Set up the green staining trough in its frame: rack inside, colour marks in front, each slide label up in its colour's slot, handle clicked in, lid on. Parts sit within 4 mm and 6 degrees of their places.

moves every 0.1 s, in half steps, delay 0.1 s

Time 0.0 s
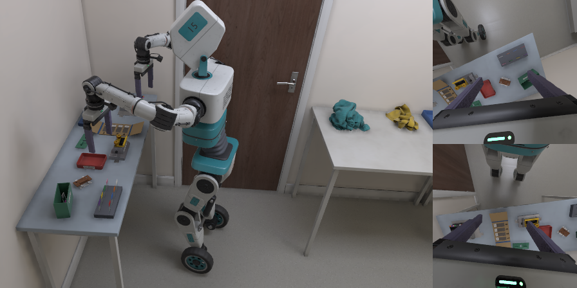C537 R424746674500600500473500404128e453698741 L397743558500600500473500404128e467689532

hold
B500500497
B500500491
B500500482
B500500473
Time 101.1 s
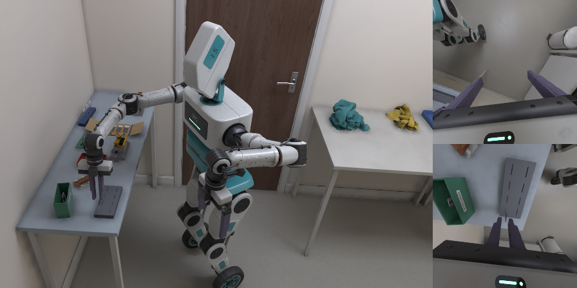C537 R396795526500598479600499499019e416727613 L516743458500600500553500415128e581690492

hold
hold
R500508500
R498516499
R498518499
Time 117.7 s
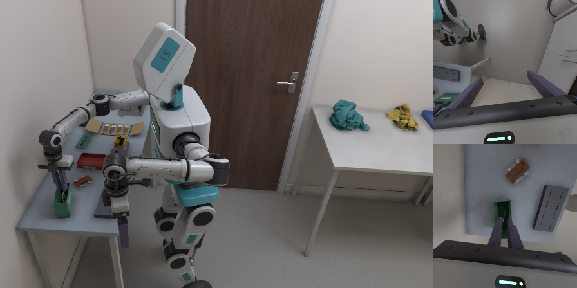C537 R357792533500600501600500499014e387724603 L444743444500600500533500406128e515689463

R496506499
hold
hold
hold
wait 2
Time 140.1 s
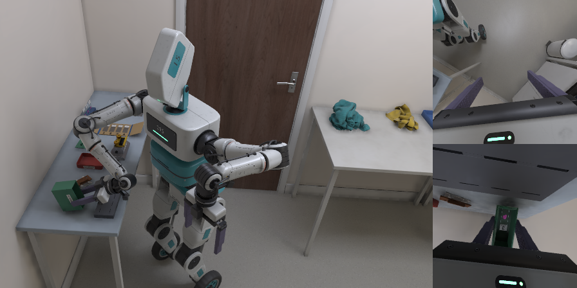C537 R368804533411546501499500400054e377734571 L509743440500600500571500429128e565690487

R500502500
R502506501
R504510501501500498500
R504512499
R504514499
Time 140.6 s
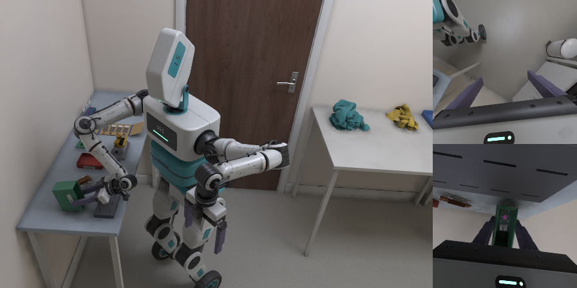C537 R369805533411545501499500400054e377735571 L509743440500600500571500429128e565690487

R506512502499500496500
R508514500500500494500
R504512499
R504512499501500496500e502500499
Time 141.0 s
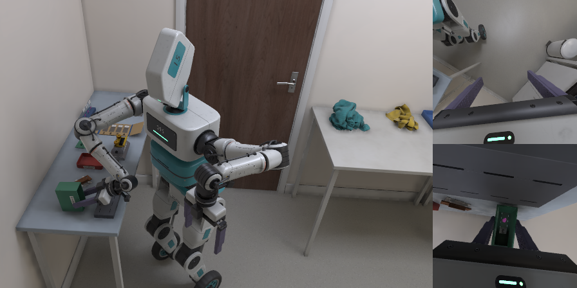C537 R370807533412547502498500400054e378736571 L509743440500600500571500429128e565690487

R504512499e500496500
R502508501499500496500
R502508501
hold
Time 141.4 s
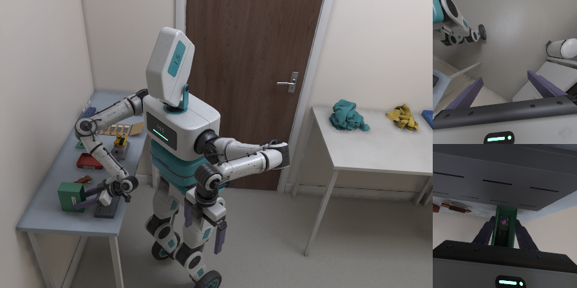C537 R370808533412548502498500400054e378736570 L509743440500600500571500429128e566690487

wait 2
R494500500500500500492
R483498501
R464498502
R448498502
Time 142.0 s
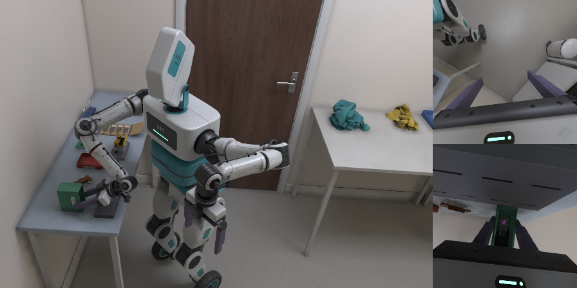C537 R369808533412548501498500400054e377736571 L509743440500600500571500429128e566690487

R435498500
R429498501e478482527
R429498501e480482526
R437498501e483482522
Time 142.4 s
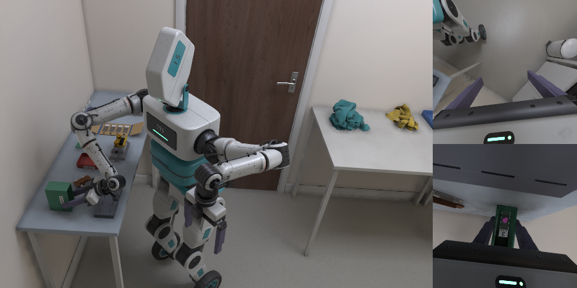C537 R355808534413549502498500400054e372732577 L509743440500600500571500429128e566690487

R452496501e486488519
R466494501
R479484500
R488468499
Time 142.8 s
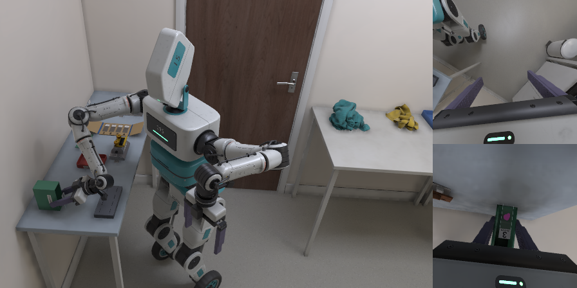C537 R344808534413549502498500400054e369730582 L509743440500600500571500429128e565690487

R496446499499500502500
R500426500e494450513
R502418501e496444513
R504426499502498499500e494452519
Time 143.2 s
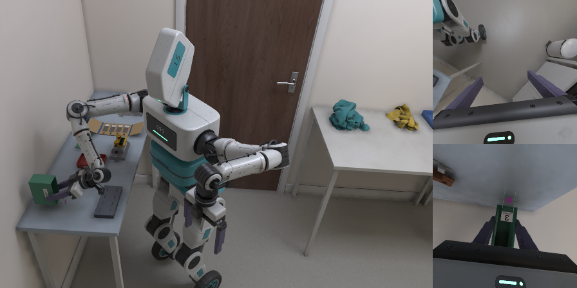C537 R342797534412548501499500400054e367722585 L509743440500600500571500429128e566690487

R504450501510492488500e492460529
R504470499516486480500e490462537
R507482498517482476500e488468540
R509482498517482476500e491470537
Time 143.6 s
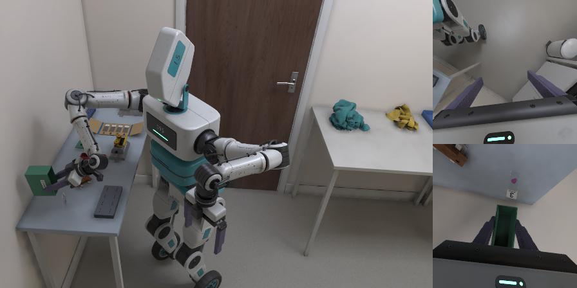C537 R343785533417556499505507400054e365712591 L509743440500600500571500429128e566690487

R509482498515484475500e492476535
R509484498515486477500e494482529
R509486498514486481500e498482520
R510488501513486485500
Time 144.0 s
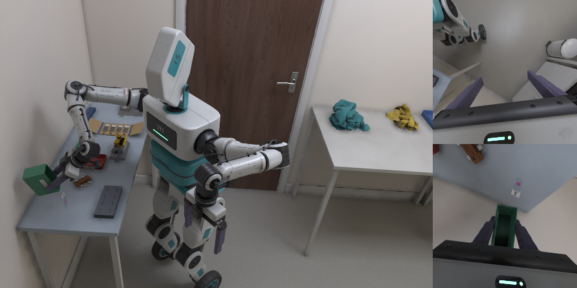C537 R345781533430571498520517403054e363707599 L509743440500600500571500429128e566690487

R512488501513488485500
R515490500511488482500
R516490501512488480500
R518488501514486479500
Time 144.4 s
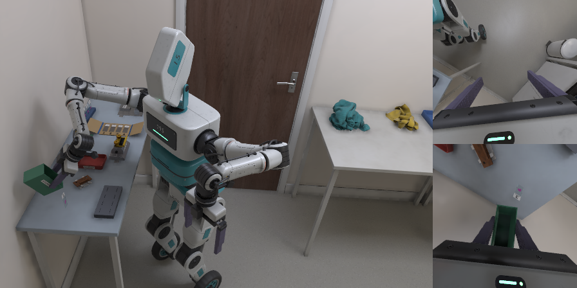C537 R348779533441581498533522408054e363705602 L509743440500600500571500429128e566690487

R523488500517484478500
R525490501517482476500
R527490501517482476500
R526490503517482476500
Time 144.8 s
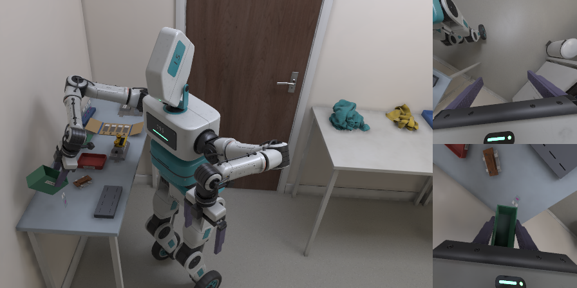C537 R353777533456590503548526416054e363704603 L509743440500600500571500429128e566690487

R528492504517482476500
R530492502518482474500
R530492502518482474500e507500477
R529492502517482476500e508498479
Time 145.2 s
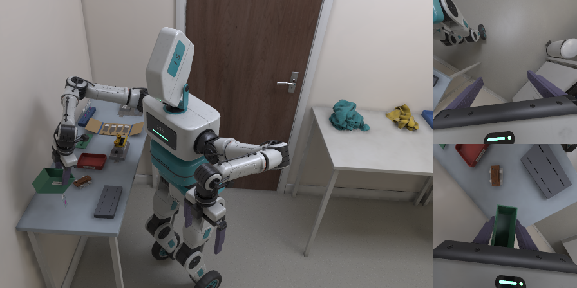C537 R359775534475596511565525428054e364705601 L509743440500600500571500429128e566690487

R528490504517482476500
R528490504518482474500
R528492504518482474500
R529492506518482474500
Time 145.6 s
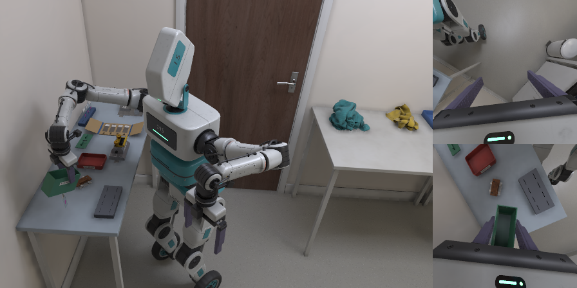C537 R366773535492597522579520441054e365706595 L509743440500600500571500429128e566690487

R529490506517482476500e517496463
R528490504517482476500e524484461
R526490503517482476500e526486462
R524490503514484479500e523492465
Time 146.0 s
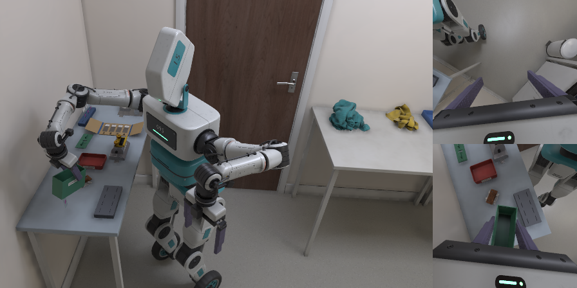C537 R372771536508593536589510455054e369706587 L509743440500600500571500429128e566690487

R516492502511490484500e518496474
R510494503507494490500e513498483
Re506498493
R502498501500498500500
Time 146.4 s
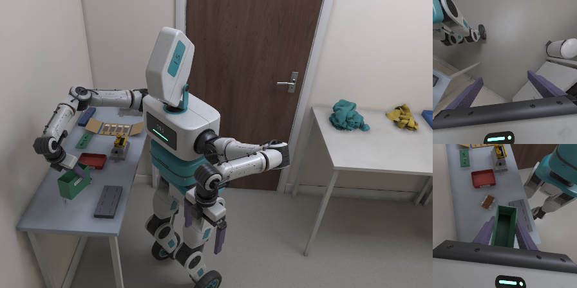C537 R376770537516588545593501464054e373705581 L509743440500600500571500429128e566690487

hold
hold
R498500499
B500500494
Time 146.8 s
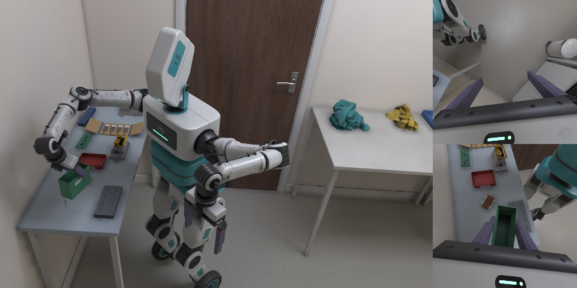C537 R377770537516588545594501465054e373704581 L509743440500600500571500429128e566690487

B500500484
B500500473
R499500502 L498500501 B500500463
B500500453
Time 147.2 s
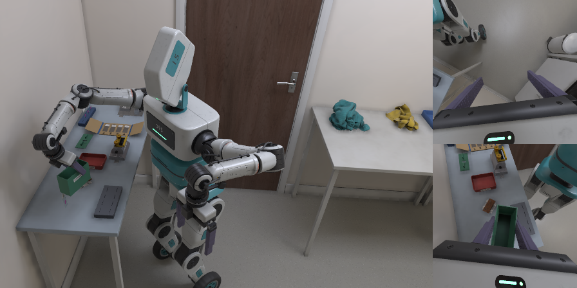C537 R374770543519588544591501459054e373704586 L500743439500600500566500425128e561690484

R499498502 L498500499 B500500445
B500500437
L498498501 B500500432
R499498502501500498500 B500500428
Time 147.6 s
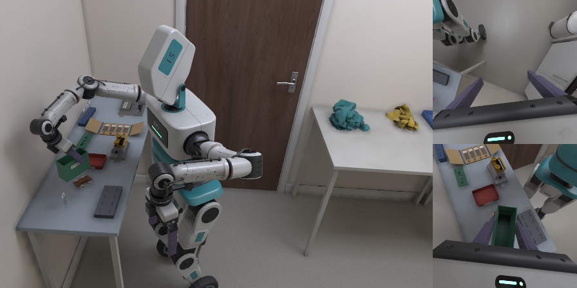C537 R367770565526588540582501443054e374704605 L472743439500600501552500414128e542689473

L500500500 B500500425
R500500500 B500500423
B500500424
B500500427
